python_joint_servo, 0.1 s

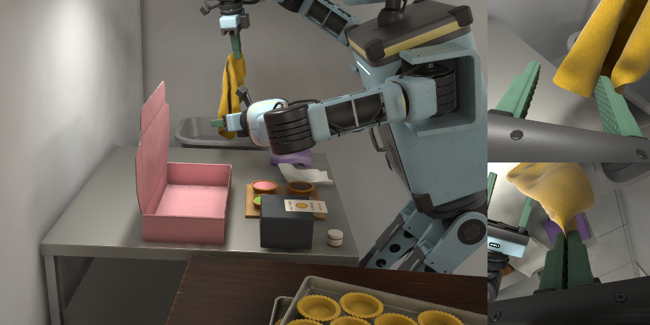R joints 146 26 -105 82 121 -107 66, 492 -170 316, -16 -15 -98, -20 -96 18, 2. L joints 102 21 -101 108 -3 -37 86, 525 -112 126, 59 -76 -27, -79 -61 -1, 57. Torso joints 433. Base. Camera 460 1450 580, 0 -94 -35, -100 -1 3
right.servo_j([2.556, 0.446, -1.830, 1.433, 2.117, -1.862, 1.158])
right.gripper.move(0.002)
left.servo_j([1.781, 0.372, -1.761, 1.887, -0.049, -0.639, 1.496])
left.gripper.move(0.057)
torso.move(0.433)
base.move(0.000, 0.000, 0.000)

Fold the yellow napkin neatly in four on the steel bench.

right.servo_j([2.556, 0.447, -1.830, 1.433, 2.117, -1.861, 1.159])
right.gripper.move(0.000)
left.servo_j([1.779, 0.352, -1.761, 1.858, -0.050, -0.631, 1.499])
